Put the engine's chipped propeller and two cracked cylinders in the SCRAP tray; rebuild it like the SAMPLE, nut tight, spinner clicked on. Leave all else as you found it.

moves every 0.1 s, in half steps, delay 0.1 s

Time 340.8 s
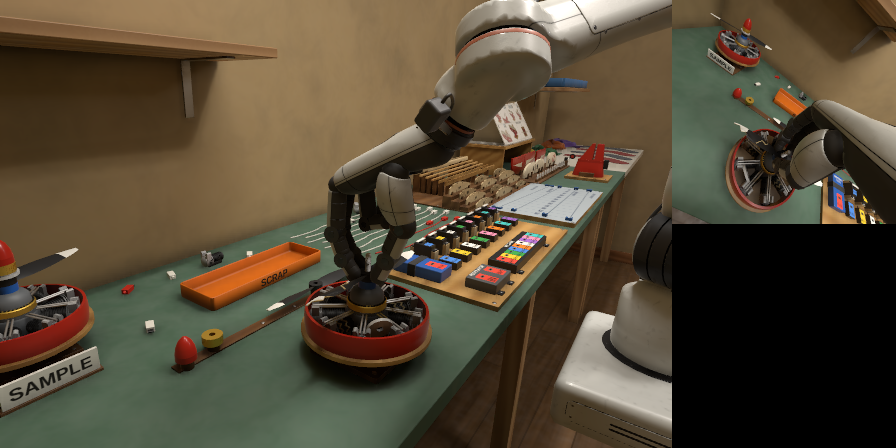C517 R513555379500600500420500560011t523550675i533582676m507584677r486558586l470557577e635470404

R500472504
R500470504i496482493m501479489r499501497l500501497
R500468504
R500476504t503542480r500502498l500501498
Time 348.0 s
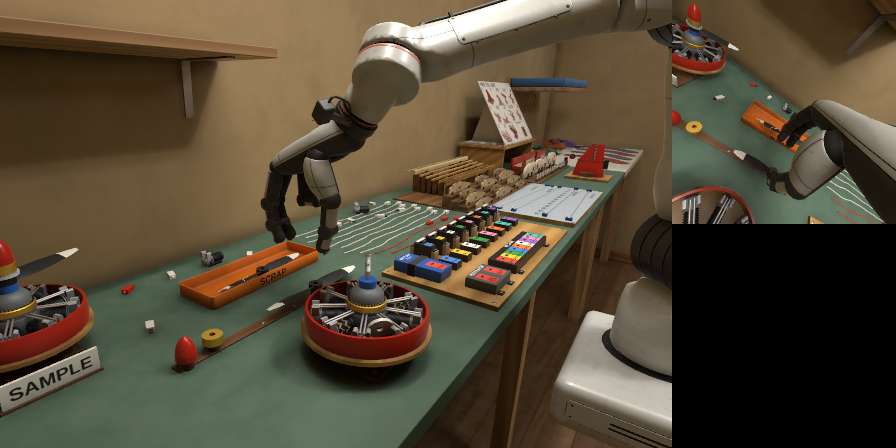C517 R489556412498600501422498562062t521525677i534608678m509608678r486557594l470555585e620472403

R566458423
R565460425
R566462423498498496500
R565472425
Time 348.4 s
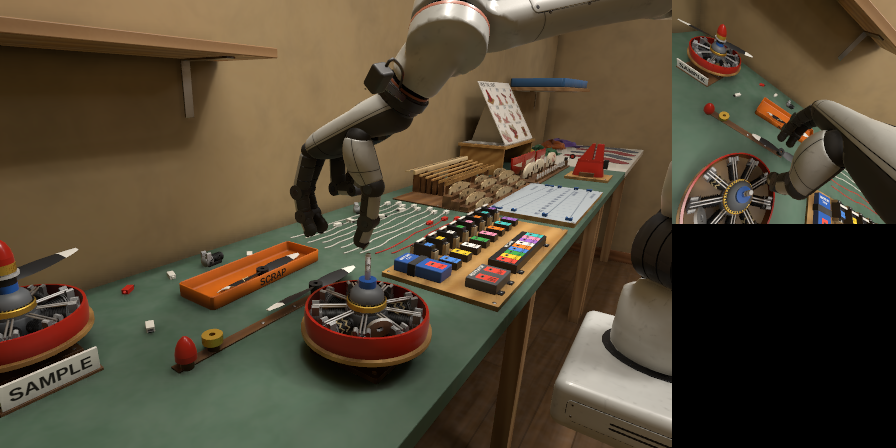C517 R505546393498600501422498562062t521525677i534608678m509608678r486557594l470555585e632470403

R553510439
R538548455
R518562479
R507554493
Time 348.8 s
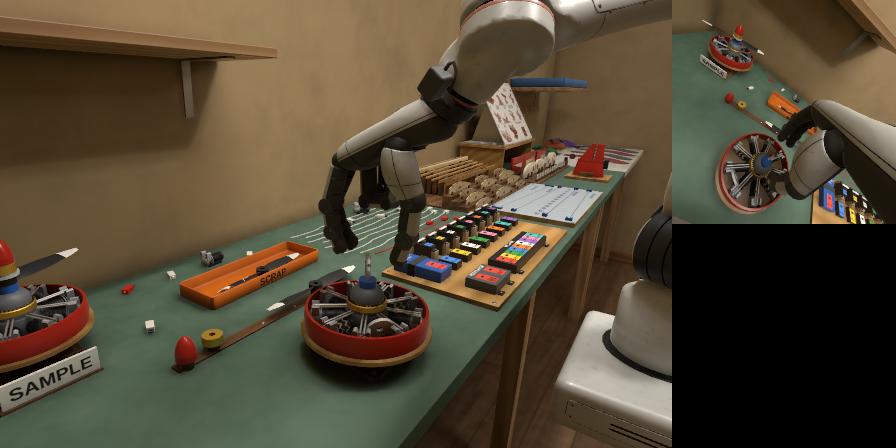C517 R515550381499600501421499561062t521525677i534608678m509608678r486557594l470555585e638470405

R502530501
hold
R502498501
hold
